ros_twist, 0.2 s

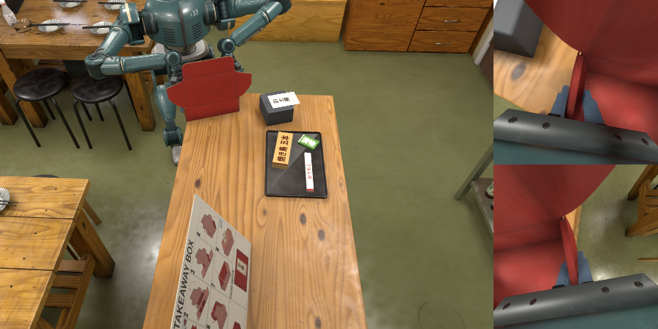R 491 -83 874, 49 -1 -87, -2 -100 0, 9. L 491 130 887, 49 -3 -87, -3 -100 1, 27. Base. Camera 1709 -183 1940, -61 19 -77, 30 96 0

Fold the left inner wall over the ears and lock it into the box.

right_twist: {linear: {x: 0.000, y: 0.000, z: 0.000}, angular: {x: 0.00, y: 0.00, z: 0.00}}
right_gripper: {position: 0.006}
left_twist: {linear: {x: 0.000, y: -0.001, z: -0.003}, angular: {x: 0.00, y: 0.02, z: 0.02}}
left_gripper: {position: 0.020}
cmd_vel: {linear: {x: 0.000, y: 0.000}, angular: {z: 0.00}}
